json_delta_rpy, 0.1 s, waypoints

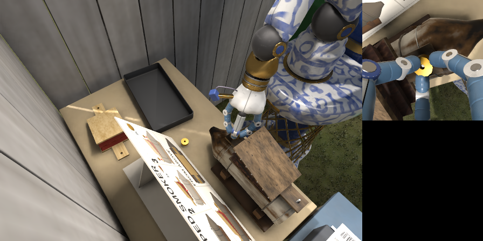R 434 77 158, 31 20 -93, -78 -50 -36, 16, tips 0 -11 143, 15 8 146, -16 9 146. Base. Camera 732 279 719, -29 -47 -83, -85 53 -1

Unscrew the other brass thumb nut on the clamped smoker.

{"arm": {"position": {"x": 0.6, "y": -0.2, "z": -0.3}, "rotation": {"roll": 0.7, "pitch": -1.1, "yaw": 19.0}, "grip": 0.00, "thumb": {"thumb_x": 0.0, "thumb_y": 13.1, "thumb_z": -7.4}, "index": {"index_x": -26.3, "index_y": -15.1, "index_z": -18.4}, "middle": {"middle_x": 25.6, "middle_y": -14.7, "middle_z": -17.4}}, "base": {"forward": 0.5, "left": -0.6, "turn_left": 0.0}}
